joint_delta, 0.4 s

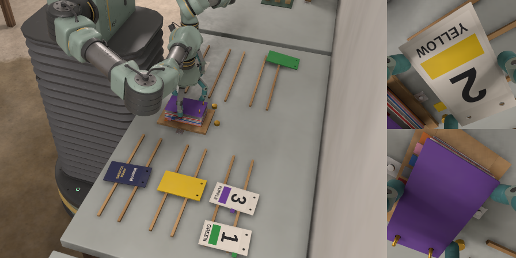R joints 83 34 -91 127 -133 108 147, 380 -115 59, 2 1 -100, -2 100 1, 95, tips 0 -62 146, 46 27 147, -44 27 147. L joints 77 19 -79 128 -143 130 151, 340 38 91, 0 0 -100, -1 100 0, 99, tips 0 61 146, 48 -28 146, -48 -28 147. Torso joints 270. Base. Camera 717 -1149 968, -21 69 -69, 95 30 2

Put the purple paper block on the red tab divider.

R496499498500496498502498t500501500i500499500m500499500 L500500500500500500500498t500498500i500501500m500501500 B500500500
